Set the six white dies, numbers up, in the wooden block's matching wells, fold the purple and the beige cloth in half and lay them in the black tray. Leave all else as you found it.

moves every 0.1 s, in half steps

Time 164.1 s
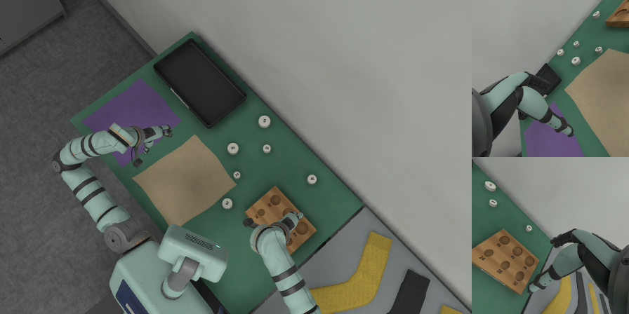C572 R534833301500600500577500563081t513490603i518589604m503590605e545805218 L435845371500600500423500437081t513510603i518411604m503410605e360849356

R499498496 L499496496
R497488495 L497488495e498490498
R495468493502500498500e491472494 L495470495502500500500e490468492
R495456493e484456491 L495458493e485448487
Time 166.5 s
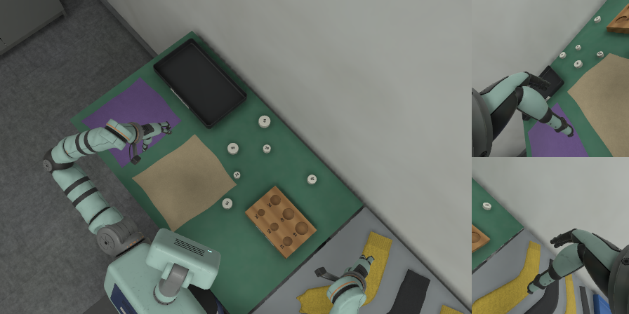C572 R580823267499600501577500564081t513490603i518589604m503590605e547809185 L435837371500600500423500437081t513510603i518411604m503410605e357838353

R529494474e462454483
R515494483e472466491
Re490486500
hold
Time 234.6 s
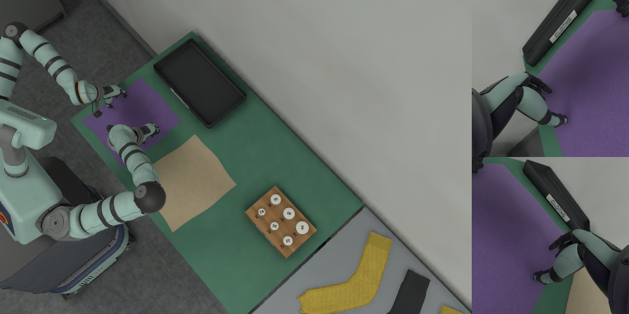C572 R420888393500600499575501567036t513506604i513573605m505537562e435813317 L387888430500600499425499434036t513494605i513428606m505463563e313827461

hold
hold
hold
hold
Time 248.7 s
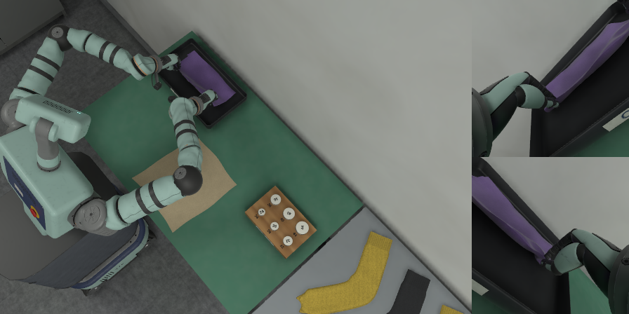C572 R476883425520596518573473563000t513532603i514544604m505538552e461822332 L442882461519597516427525436000t513463605i513453606m505462553e347836465

R476522480 L475522478500500500500
R486512489502500498500 L485512487
hold
hold
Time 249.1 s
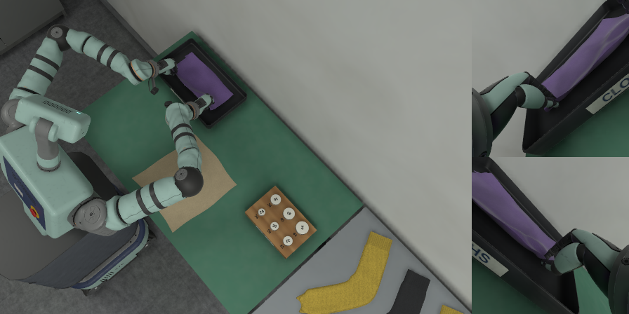C572 R474885424522596519572471563000t513532603i514544604m505538552e461823331 L440885459519597516427525436000t513463605i513453606m505462553e345838466

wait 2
Rt501507498i501494498m500500502 Lt501487495i503516494m500500501
Rt500497500i500504500m500500504 Lt501502499i501502498m500503504
Rt500490502i499512502m500498507 Lt500513499i499490499m500501508
Rt500488502i499514502m500499505 Lt499517499i498486499m500500506
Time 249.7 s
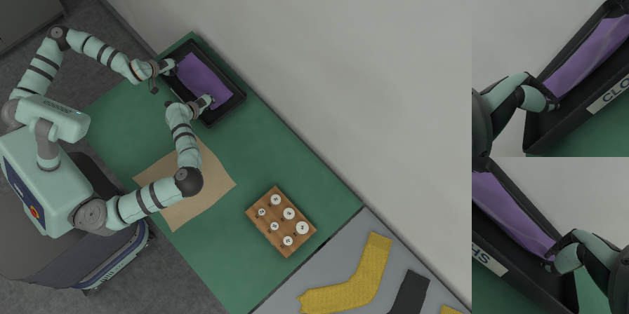C572 R474885424522596519572471563004t513527604i514551605m505537557e461823331 L440885459519597516427525436000t513469605i514450605m505464558e345838466

Lt499516499i498487499m500499506
Rm500500502 Lt500509500i500494500m500500503
Rm500500502 Lt500503500
Li500501500
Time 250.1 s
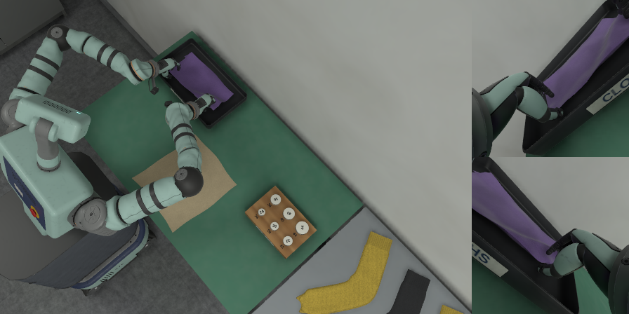C572 R474885424522596519572471563015t513520605i513559606m505536560e461823331 L440885459519597516427525436016t513481605i513441605m505463562e345838466

Rm500500502 Lt500499500
Rm500500502 Lt500501500i500499500
R505490493t500494500i500505500 L495490505t500507500i500493500
R514482487t500489500i500511500 L491480514t500512500i500488500
R517474484498500500500t500487500i500513500 L487474519t500512500i500488500
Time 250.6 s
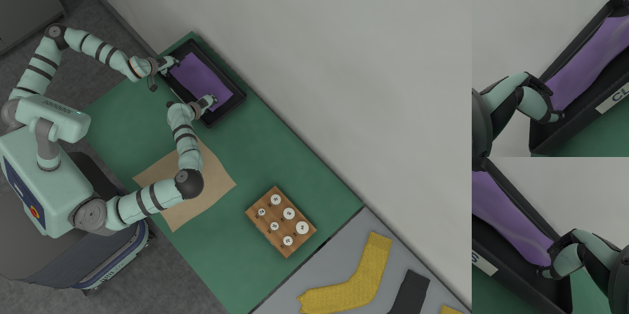C572 R476883422521596519572472563025t513514605i513566606m505536562e462822329 L438883461519597516427525436028t513488605i513433605m505463562e344837466

R517470484496500503500 L487472519498500502500
R514472489493500507500 L491470516495500507500
R509474492490500512500 L496472509492500510500
R505474495489500514500 L497474505490500512500
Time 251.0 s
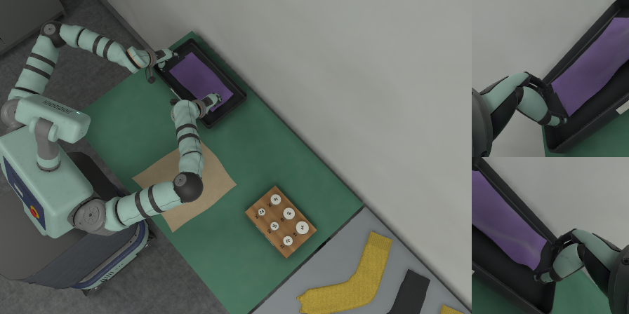C572 R479878420515598513574480564035t513506605i513572606m505536562e461819326 L437878464513598511426517436036t512494605i513427605m505463562e342834467

R502474500487500515500 L498474502490500512500
R502474500487500515500 L498476502488500513500
R502474498488500513500 L498476500488500513500
R502478498488500513500 L498476500490500512500
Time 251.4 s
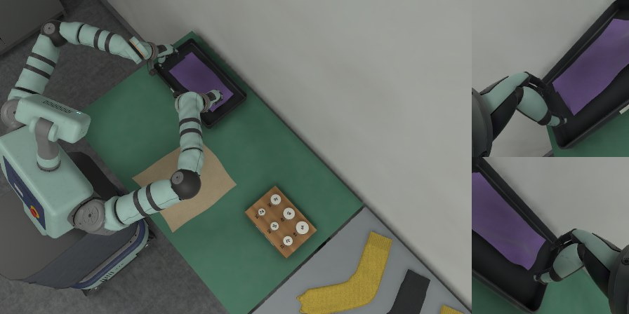C572 R479873420504600503576495565036t513506605i513573606m505536562e460817328 L437873465504600503424505435036t513494605i513427605m505463562e343831465

R500482498490500512500 L500480500492500510500
R498486498495500507500 L500486500
R498492498498500502500 L498492498498500502500
hold
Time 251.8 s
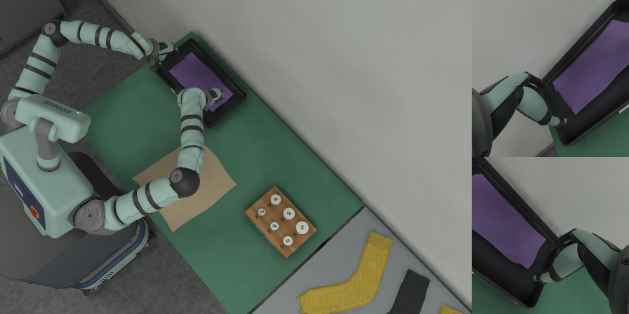C572 R479871420499600500576501565036t513506605i513573606m505536562e459816329 L437871465500600499424499435036t513494605i513427605m505463562e345829464

R500496498
hold
B499495500
B495486500
L501496494 B491474500
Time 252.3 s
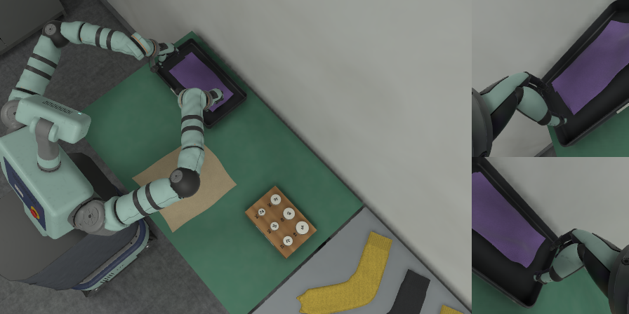C572 R480871418500600499576501565036t513506605i513573606m505536562e460816327 L437872463500600499424499435036t513494605i513427605m505463562e346829462

B488463500
B485454500
B482448500
B480443500
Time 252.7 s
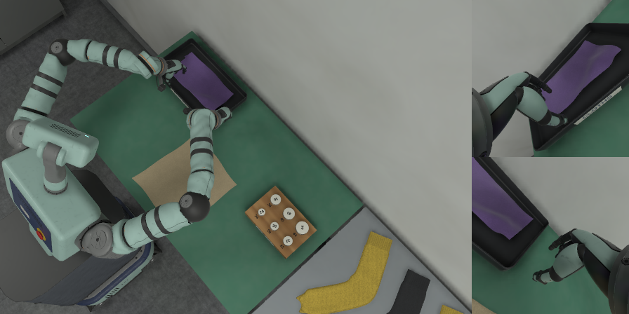C572 R488871398499600500576501565036t513506605i513573606m505536562e468816308 L445871443500600499424499435036t513494605i513427605m505463562e354829443

B480440500
B480439500
B481443500
B482448500
